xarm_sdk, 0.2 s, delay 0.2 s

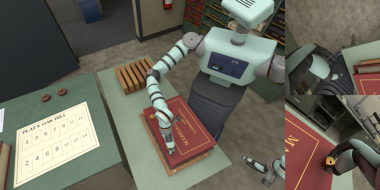R 595 -48 918, 0 0 -100, 71 71 0, 21, tips 14 21 104, 18 54 105, 4 56 105. L 486 262 1008, -20 -76 -61, 18 -64 74, 30, tips 12 -18 104, 17 -60 105, 3 -60 105. Base. Camera 860 62 1736, -45 -43 -78, -60 80 -9
right.set_servo_cartesian([594.9, -48.5, 918.4, 180.0, -0.2, 135.0])
right.set_gripper_position(223)
right.move_thumb(13.6, 21.4, 104.2)
right.move_index(18.1, 54.2, 104.9)
right.move_middle(3.7, 55.9, 105.3)
left.set_servo_cartesian([486.2, 262.2, 1008.3, 129.6, 15.4, -2.2])
left.set_gripper_position(312)
left.move_thumb(12.5, -18.3, 104.2)
left.move_index(17.5, -60.5, 105.0)
left.move_middle(3.5, -60.4, 105.0)
base.move(0.0, 0.0, 0.0)

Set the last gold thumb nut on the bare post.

right.set_servo_cartesian([595.4, -48.2, 915.9, 180.0, -0.2, 129.7])
right.set_gripper_position(67)
right.move_thumb(13.7, 32.4, 101.3)
right.move_index(17.9, 48.0, 103.2)
right.move_middle(3.8, 50.9, 103.5)
left.set_servo_cartesian([486.1, 262.1, 1008.4, 129.5, 15.4, -2.2])
left.move_thumb(12.5, -17.9, 104.1)
left.move_index(17.4, -60.1, 105.1)
left.move_middle(3.5, -60.6, 105.1)
base.move(-0.1, -0.1, 0.0)
